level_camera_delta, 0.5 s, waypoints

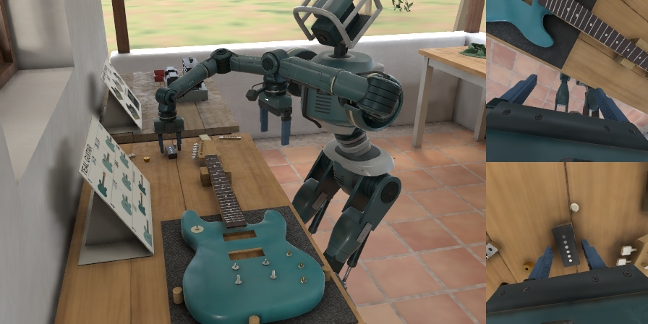R -292 717 1686, 0 100 -1, 96 0 29, 55. L 82 500 1271, 0 100 0, -44 0 90, 110. Base. Camera 745, -1 42 91, 100 2 0

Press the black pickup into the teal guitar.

R500500500500500500445 B500500500
